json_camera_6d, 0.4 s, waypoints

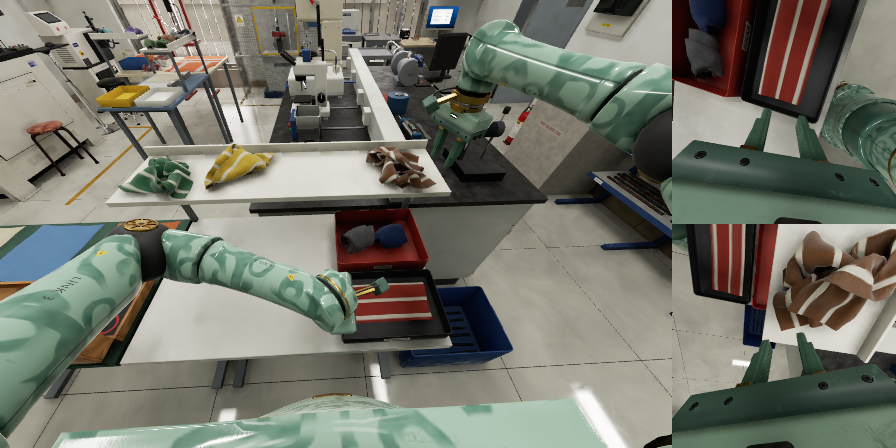R 264 -167 554, -1 62 78, -47 -70 54, 35. L 31 192 537, 21 36 91, 8 92 -38, 35. Base. Head -3 48. Camera 687, 0 -67 -74
{"right": {"position": [0.264, -0.167, 0.554], "rotation": [-0.884, 0.359, -0.299, -0.467, -0.697, 0.545], "gripper": 0.035}, "left": {"position": [0.031, 0.192, 0.537], "rotation": [0.974, -0.156, -0.164, 0.083, 0.920, -0.384], "gripper": 0.035}, "base": [0.000, 0.000, 0.000], "head": [-0.051, 0.836]}

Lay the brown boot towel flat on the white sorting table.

{"right": {"position": [0.262, -0.158, 0.576], "rotation": [-0.882, 0.354, -0.310, -0.470, -0.682, 0.560], "gripper": 0.031}, "left": {"position": [0.031, 0.192, 0.537], "rotation": [0.974, -0.156, -0.164, 0.083, 0.919, -0.384], "gripper": 0.035}, "base": [0.000, 0.000, 0.000], "head": [-0.054, 0.838]}
